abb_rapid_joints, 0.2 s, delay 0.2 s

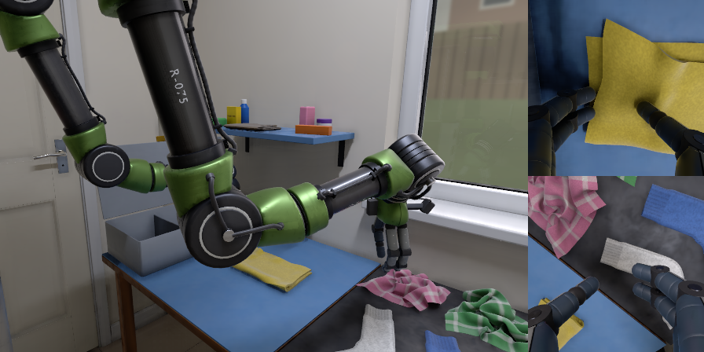R joints 28 7 100 40 -88 111, 526 -370 152, 9 0 -100, -70 -71 -6, 36, tips 0 -27 145, 12 25 147, -12 26 147. L joints -8 14 71 40 -81 93, 539 87 24, -1 0 -100, 1 -100 0, 44, tips 0 31 146, 12 -30 147, -12 -30 147. Torso joints 713. Base. Camera -126 -588 467, 74 64 -22, 65 -76 1
T_ROB_R: MoveAbsJ [27.9,7.3,99.6,40.0,-88.5,111.4], vmax, fine, tool0;
T_ROB_R: g_MoveTo 35.6;
T_ROB_R: Set_thumb [0.0,-27.2,145.2];
T_ROB_R: Set_index [11.5,25.4,146.8];
T_ROB_R: Set_middle [-11.5,25.6,146.7];
T_ROB_L: MoveAbsJ [-7.9,13.6,70.7,40.2,-80.5,92.8], vmax, fine, tool0;
T_ROB_L: g_MoveTo 44.1;
T_ROB_L: Set_thumb [0.0,31.2,145.9];
T_ROB_L: Set_index [11.5,-30.0,146.7];
T_ROB_L: Set_middle [-11.5,-29.8,146.6];
Set_torso [713.0];
Set_base [0.0,0.0,0.0];

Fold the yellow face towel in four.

T_ROB_R: g_MoveTo 35.8;
T_ROB_R: Set_index [11.5,26.5,146.6];
T_ROB_R: Set_middle [-11.5,25.7,146.6];
T_ROB_L: MoveAbsJ [-7.8,13.7,69.9,40.2,-80.0,92.3], vmax, fine, tool0;
T_ROB_L: g_MoveTo 42.6;
T_ROB_L: Set_thumb [0.0,30.1,144.8];
T_ROB_L: Set_index [11.5,-29.8,146.7];
T_ROB_L: Set_middle [-11.5,-29.5,146.6];
Set_base [-0.1,0.0,0.0];
